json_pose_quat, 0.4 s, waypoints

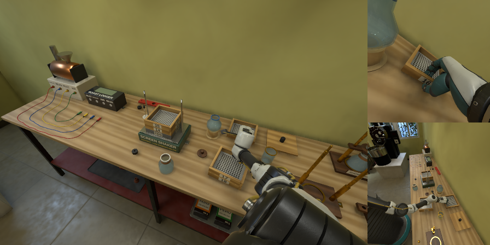R 340 -771 27, 13 -30 -95, 36 -87 32, 26, tips 15 26 124, 23 67 125, 7 68 126, -10 40 66, -22 39 60. Base. Head -42 40. Camera 59 -64 730, 56 -51 -65, -67 -74 0
{"arm": {"position": [0.340, -0.771, 0.027], "rotation": [0.159, 0.968, 0.193, 0.033], "gripper": 0.026, "thumb": [0.015, 0.026, 0.124], "index": [0.023, 0.067, 0.125], "middle": [0.007, 0.068, 0.126], "ring": [-0.010, 0.040, 0.066], "little": [-0.022, 0.039, 0.060]}, "base": [0.000, 0.000, 0.000], "head": [-0.733, 0.698]}

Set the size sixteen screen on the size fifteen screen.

{"arm": {"rotation": [0.164, 0.967, 0.192, 0.035], "gripper": 0.017, "thumb": [0.015, 0.031, 0.124], "index": [0.023, 0.062, 0.125], "middle": [0.007, 0.062, 0.126], "ring": [-0.010, 0.041, 0.065], "little": [-0.022, 0.039, 0.059]}}
